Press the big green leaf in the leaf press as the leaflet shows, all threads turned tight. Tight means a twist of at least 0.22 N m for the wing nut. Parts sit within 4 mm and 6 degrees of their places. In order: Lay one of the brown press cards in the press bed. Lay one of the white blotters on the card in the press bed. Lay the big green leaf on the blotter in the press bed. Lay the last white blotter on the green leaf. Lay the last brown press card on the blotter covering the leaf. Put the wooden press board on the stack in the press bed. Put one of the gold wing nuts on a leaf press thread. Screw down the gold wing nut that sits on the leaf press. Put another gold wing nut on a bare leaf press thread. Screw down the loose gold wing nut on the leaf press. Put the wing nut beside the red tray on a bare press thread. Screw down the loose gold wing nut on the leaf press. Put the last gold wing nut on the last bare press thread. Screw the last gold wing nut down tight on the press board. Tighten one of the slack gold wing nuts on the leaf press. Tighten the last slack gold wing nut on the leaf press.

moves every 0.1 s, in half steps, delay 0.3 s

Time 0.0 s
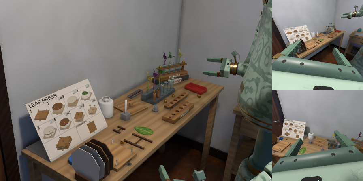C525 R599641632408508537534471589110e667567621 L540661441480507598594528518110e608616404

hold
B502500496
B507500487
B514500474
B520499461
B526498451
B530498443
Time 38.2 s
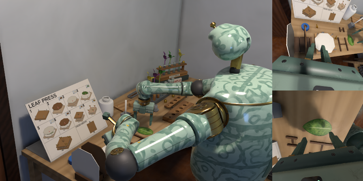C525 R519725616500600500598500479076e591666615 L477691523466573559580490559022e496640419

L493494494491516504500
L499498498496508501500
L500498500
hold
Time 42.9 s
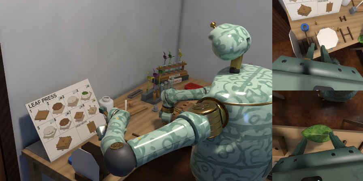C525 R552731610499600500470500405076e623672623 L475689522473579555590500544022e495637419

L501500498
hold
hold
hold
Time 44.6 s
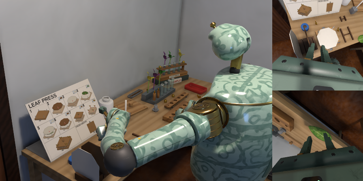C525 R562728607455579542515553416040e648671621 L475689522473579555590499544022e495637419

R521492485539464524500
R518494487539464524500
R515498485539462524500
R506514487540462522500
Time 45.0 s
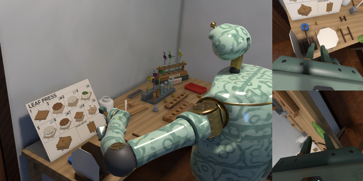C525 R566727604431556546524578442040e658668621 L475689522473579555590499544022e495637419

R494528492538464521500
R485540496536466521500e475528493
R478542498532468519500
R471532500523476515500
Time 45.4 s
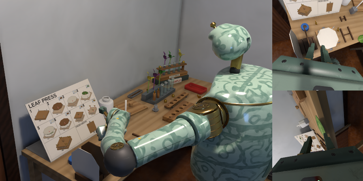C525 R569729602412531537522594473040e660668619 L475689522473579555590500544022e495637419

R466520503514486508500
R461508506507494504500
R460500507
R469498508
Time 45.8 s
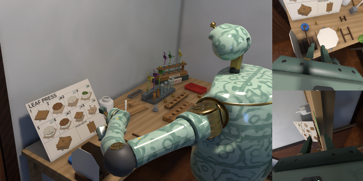C525 R564737601403513523512599496040e653674618 L475689522473579555590500544022e495637419

R480500505501500498460
hold
R498498501
hold
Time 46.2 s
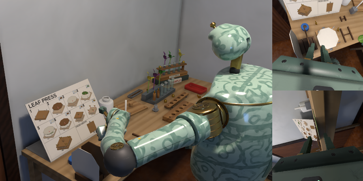C525 R556737603403512521511599498040e649676617 L475689522473579555590500544022e495637419

R500500500
hold
hold
R500484500 L495500495498496499500
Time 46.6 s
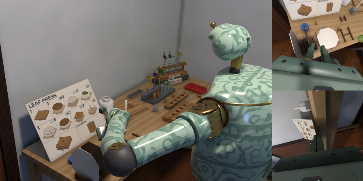C525 R555737603403512521512599498000e649676618 L475689522473579555590500544022e495637419

R499466498 L489500488497490497500
R490442493498500499500 L480498482495484496500
R478430483497500497500e504470522 L476496476491478493500
R453434468495500495500e484486514 L471496471490472491500
R432446454493500494500e463508504 L468498468490468491500
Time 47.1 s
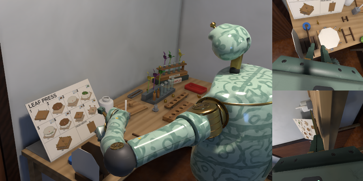C525 R554730602403512521512599498000e651673620 L473689519471581552587499550022e495637419

R418454443491500493500 L464498465488468492500
R416460439492500491500 L466498467488468492500
R416460439492500491500 L469496470490470493500
R415460440490500491500e419528485 L474498474491474493500
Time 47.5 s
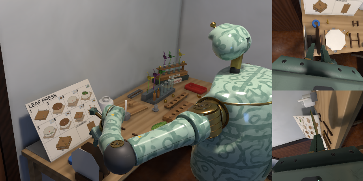C525 R541718593404518521517598493000e644673621 L466689513467586538573498568022e495635420

R413458440490500491500e408524480 L481498480493482494500e496488507
R416460439493500490500e408522474 L487498486495488496500
R421462442493500490500e409518468 L494498492
R424464445492500491500e410512464
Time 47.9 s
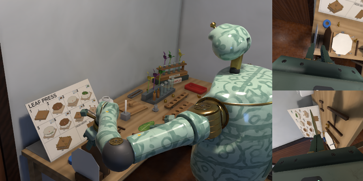C525 R523710580405525519523596486000e627680617 L460688507465590526559499581022e493633421

R420462444492502491500e408508459 L501498498500498500500
R417460441490502491500e404502452
R419464440490500491500
R426476446492500491500
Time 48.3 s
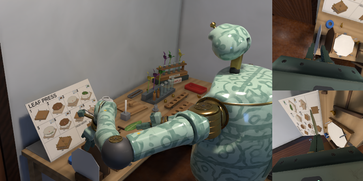C525 R505702568407533518529594481000e607683609 L459688506465590524556500583022e493633422

R447512460495500495500
R468548474497498497500
R487580488
R497594497e508514486
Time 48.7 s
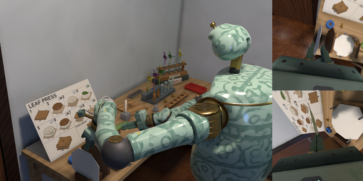C525 R490698557410539517535591476000e591682598 L459688506465590524556500583022e493633422

R504580501500498500500
R504554501 L500500500
R504526501
hold
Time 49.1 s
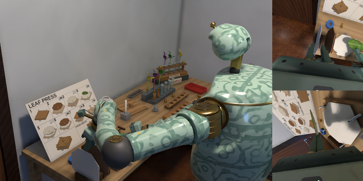C525 R488715555410540515536590476000e591685594 L459688506465590524556500583022e493633422

R502502501
hold
hold
hold
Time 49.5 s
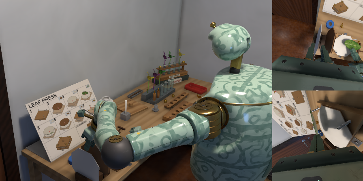C525 R488718555410540515536590476000e592686594 L459688506465590524556500583022e493633422

hold
R500504494
R497508489498500499500
R495516480
R495522474498502499500
R494524476498502499500
R495520480
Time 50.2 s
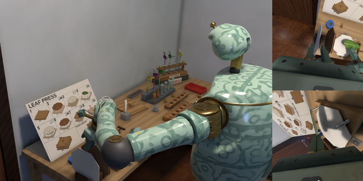C525 R487720553410540515536590475000e591687591 L459688506465590524556500583022e493633422

R499516489498500499500
R501510496498500499520
hold
hold
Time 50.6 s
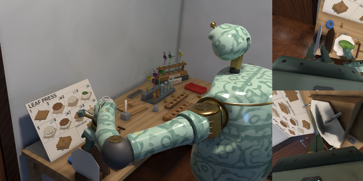C525 R486725548410541515536589474000e590688586 L459688506465590524556500583022e493633422

hold
R500500500
R502504499499500498500
R505508495495500495500
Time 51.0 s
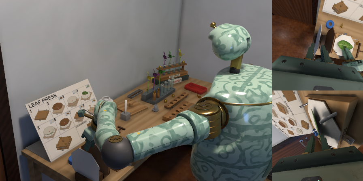C525 R486726548410541515536589473020e590688586 L459688506465590524556500583022e493633422

R508508494496500493500
R510508493497500495500
R515504492
R517500490
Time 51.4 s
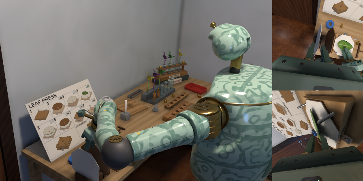C525 R487727548411544514539587471020e590689586 L459688506465590524556500583022e493633422

R518494488
R518488487e505502504
R519476485
R521468485
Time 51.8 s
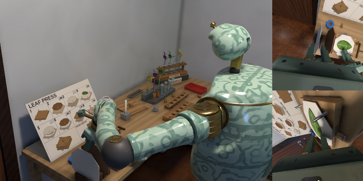C525 R490727546412545514540587471020e592690586 L459688506465590524556500583022e493633422

R518470488
R512476493
R507488496
hold
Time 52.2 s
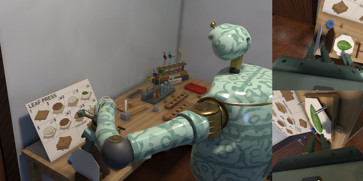C525 R494722543412545514540587471020e594691587 L459688506465590524556500583022e493633422

hold
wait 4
R505496505505496497500
R508490515510492494500
R514486525517486492500
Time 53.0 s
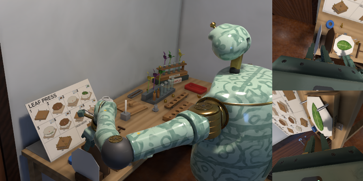C525 R495720542412545514540587471020e594691587 L459688506465590524556500583022e493633422

R517482534521482491500
R522480540524480488500
R523478542527478487500e502456565
R523478542529478487500e501452563
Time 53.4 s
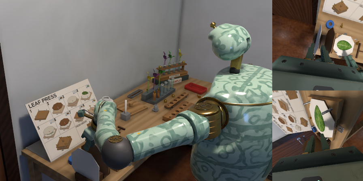C525 R497718546413548511546587482020e595687595 L459688506465590524556500583022e493633422

R523478544529478487500
R523478544527478487500
R523478544529478487500
R523480542528478489500
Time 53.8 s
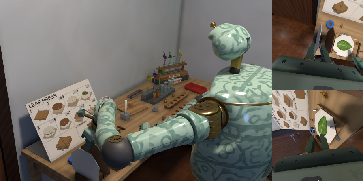C525 R502714555416553508554584508020e596678608 L459688506465590524556500583022e493633422

R523478542526478489500
R525478543527478487500
R525476544529478487500
R525478544529476485500
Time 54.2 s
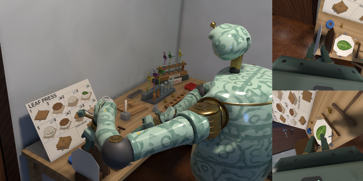C525 R507710565419559506557575534020e598667618 L459688506465590524556500583022e493633422

R524478546529476485500e512432537
R525478544527478487500
R525478543526478489500
R525478543527478487500
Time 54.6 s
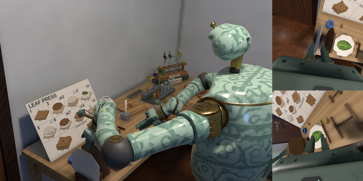C525 R513705574425566505556559558020e601654626 L459688506465590524556500583022e493633422

R524478546529478487500
R523478544529478487500
R523478544527478487500
R525476544527478487500
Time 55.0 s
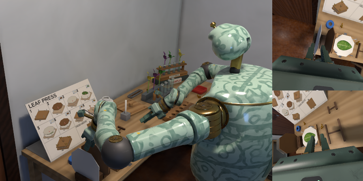C525 R518700584430571507549541577020e605642632 L459688506465590524556500583022e493633422

R526476547529478487500
R525480544529480487500
R522480540524480488500
R517484530519484491500
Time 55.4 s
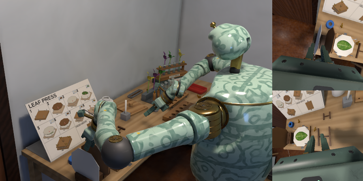C525 R523696593435575511537520591020e611633635 L459688506465590524556500583022e493633422

R511490520512490493500
R506494510507496498500
hold
R500500500500500500500
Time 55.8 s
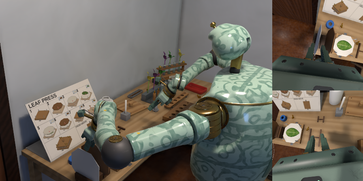C525 R527692601439577515526502597020e615627636 L459688506465590524556500583022e493633422

hold
hold
hold
hold
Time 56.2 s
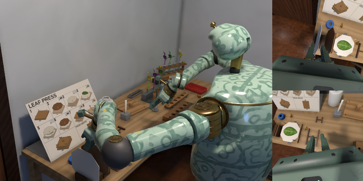C525 R527692602439578515524500597020e615627636 L459688506465590524556500583022e493633422

L497506503500500500497
L493518509500500500497
L487530515
L484538518
L484536514
L489530509
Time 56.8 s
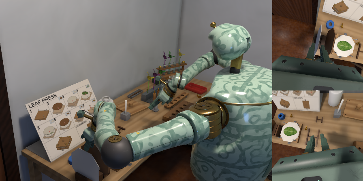C525 R527692602439578515525500597020e615627636 L458691507465590524556500583019e492634424

L493522504
L495514503
L498506501
hold
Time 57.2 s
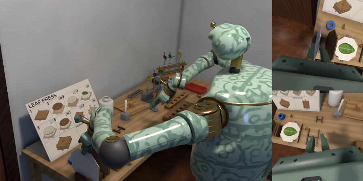C525 R527692602439578515525500597020e615627636 L455698510465591524556500583019e491637427

hold
L502498499500500500481
hold
L500500500
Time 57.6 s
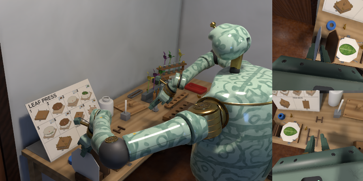C525 R527692602439578515524500597020e615627636 L454699511465591524556500583019e491638428

hold
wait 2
L502486501
L502468501
L499440502
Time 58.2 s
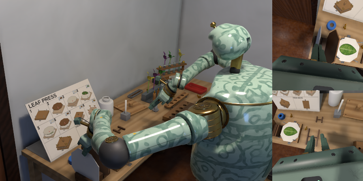C525 R527692602439578515524500597020e615627636 L454699510465591524556500583001e491638428

L499416502
L499396502
L500388500
L500382500
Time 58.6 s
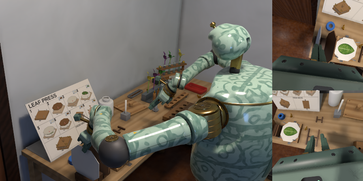C525 R527692602439578515525500597020e615627636 L454690511465590524556500583001e491634427

L503388505502498501500
L515410519510492501500
L534440535520484504500
L554478553529472506500e496490507
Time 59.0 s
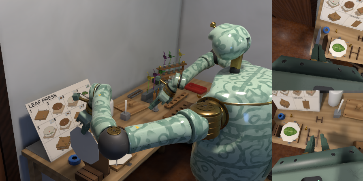C525 R527692602439578515525500597020e615627636 L454666511465590524556500583001e490626427

L570510568540464507500
R502498501 L573528571543460508500
L570536568545460509500
L559548556545460509500
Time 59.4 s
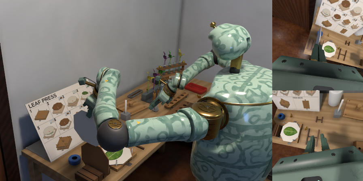C525 R527692602439578515524500597020e615627636 L463657519457584534543486589001e489623430

L548562543545460509500
L537572531545458509500
L532578528548458507500
L530580525547460509500
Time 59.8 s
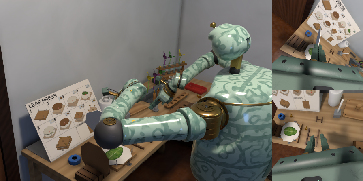C525 R527692602439578515525500597020e615627636 L476666533441567544519458589001e485632442

L531580523545460509500
L531578521543462508500
L530574519543462508500
L530576519543462510500
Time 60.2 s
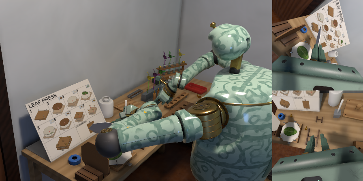C525 R527692602439578515525500597020e615627636 L483683539424548544498431572001e488654455

L532580519545460511500e582604548
L532578518543462508500e586590547
L531576515541464508500e589576544
L524560511532472505500e573554535
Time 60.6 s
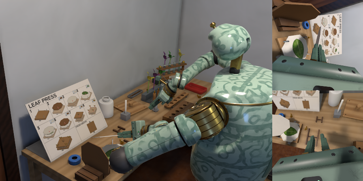C525 R527692602439578515525500597020e615627636 L490700544410530532486411543001e502678466

L515538506520482504500
L506518502510492501500
L502506501
L500500500500500500500
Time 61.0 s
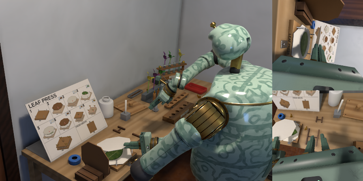C525 R527692602439578515525500597020e615627636 L495714547403518517484402514001e518691474

hold
hold
hold
hold
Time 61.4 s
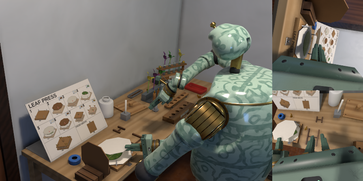C525 R527692602439578515525500597020e615627636 L496715547403518515484402511001e519691474

L498502501
L498506501502502499500
L499516502504502499500
L499526502
L499532502502502501500
L500530500
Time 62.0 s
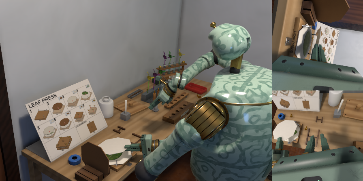C525 R527692602439578515525500597020e615627636 L495716547403518516484402510001e519691474

L501522498
L501512498498500499521
hold
L500500500500500500500
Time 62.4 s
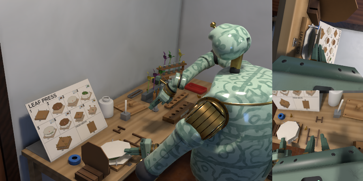C525 R527692602439578515525500597020e615627636 L495723548403517517484402509001e520692475

hold
hold
L500500500497500495500
L502502501493500490500
L502504499487500482500e486492498
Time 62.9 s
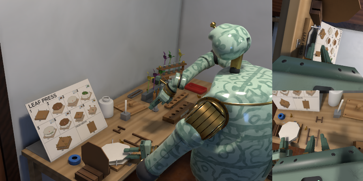C525 R527692602439578515525500597020e615627636 L495724548403517517484402510022e520692475

L503504497484500477500
L502504499482500474500
L503504497484500477500
L508502494490500485500
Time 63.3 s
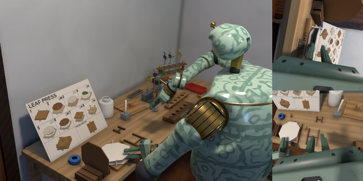C525 R527692602439578515524500597020e615627636 L495725548405528516474405516022e518691475

L513500491496500493500
L524496482
L536494475
L536494477
